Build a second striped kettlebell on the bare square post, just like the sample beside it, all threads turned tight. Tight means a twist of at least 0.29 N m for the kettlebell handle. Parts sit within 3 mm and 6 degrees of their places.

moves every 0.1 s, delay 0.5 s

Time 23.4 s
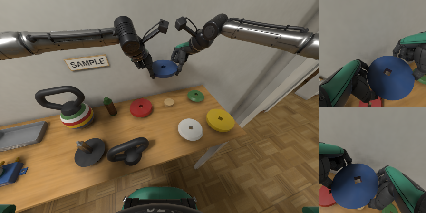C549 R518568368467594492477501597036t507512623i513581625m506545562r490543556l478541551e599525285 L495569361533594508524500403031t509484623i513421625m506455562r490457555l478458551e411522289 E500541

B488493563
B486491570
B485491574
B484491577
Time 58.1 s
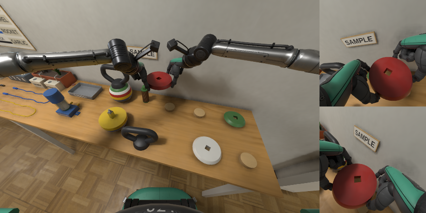C549 R513580362467594493481500598043t507507624i512585625m506545563r490543556l478542551e597528287 L489580356533594507521500402042t509492624i512414625m506455563r490457556l478458551e401527283 E500541

B492511549
B495507536
B497504520
Lt506491501
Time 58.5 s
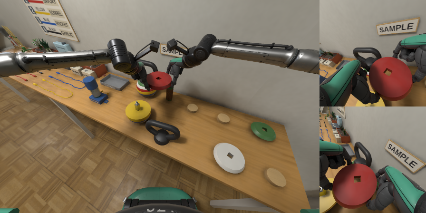C549 R514579362467594493481500598043t507507624i512585625m506545563r490543556l478542551e598528287 L489579357533594507521500402042t509492624i512414625m506455563r490457556l478458551e402527283 E500541

hold
hold
hold
hold
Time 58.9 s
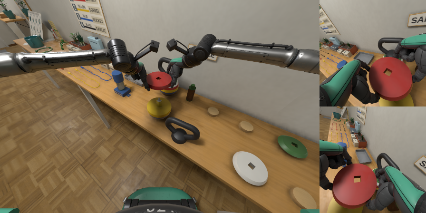C549 R514579362468594493481500598043t507507624i512585625m506545563r490543556l478542551e600528286 L489579357534594507521500402042t509492624i512414625m506455563r490457556l478458551e404528286 E500541

hold
hold
hold
R494494504 L506494505
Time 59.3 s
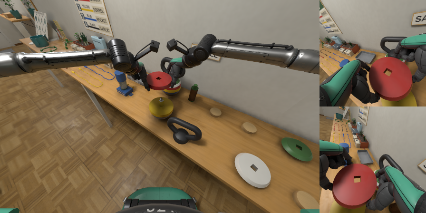C549 R513579362467594493481500598043t507507624i512585625m506545563r490543556l478542551e600528285 L489580357533594507521500402042t509492624i512414625m506455563r490457556l478458551e404527286 E500541

R493494512 L505495513
R492498519 L504499520
R492503522 L504503523
R493507515 L505506516
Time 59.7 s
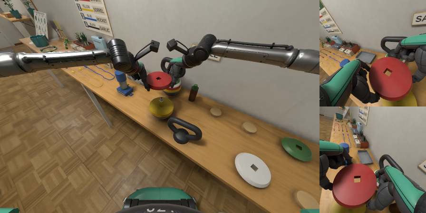C549 R513579362467594493481500598043t507507624i512585625m506545563r490543556l478542551e600528286 L489580357533594507521500402042t509492624i512414625m506455563r490457556l478458551e404528286 E500541

R494507505 L506507505
R494501498 L506503499
R494496496
hold
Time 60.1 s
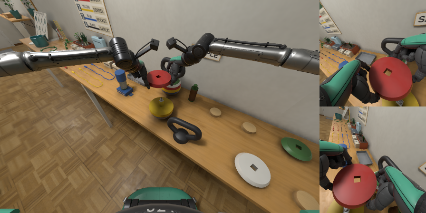C549 R513580369467594493481500598043t507507624i512585625m506545563r490543556l478542551e595530289 L489581364533594507521500402042t509492624i512414625m506455563r490457556l478458551e407529289 E500541

hold
R494494498
hold
R494494496 L506494496
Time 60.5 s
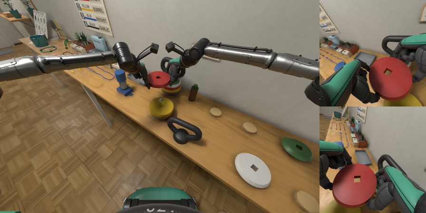C549 R513585372467594493481500598043t508507624i512585625m506545563r490543556l478542551e594532290 L488585367533594507521500402042t508492624i512414625m506455563r490457556l478458551e408531289 E500541

R495496490500499501500 L507496490t508491500
R497499481 L509500482500501499500e499496499
R499504470499499500500e514496491 L511505471499501499500
R500507462e518496488 L513507463
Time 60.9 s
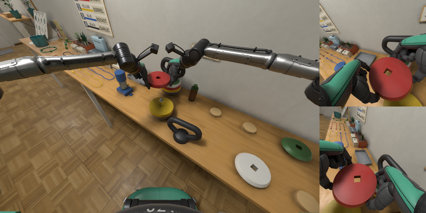C549 R513585372467594493481500598043t508507624i512585625m506545563r490543556l478542551e594532290 L488585367533594507521500402042t508492624i512414625m506455563r490457556l478458551e408531289 E500541

R500508459499499501500e520500486 L513509460499502500500
R500509463e516502488 L512509464
R498511475499499501500 L510511476499502499500
R495513486 L508514487
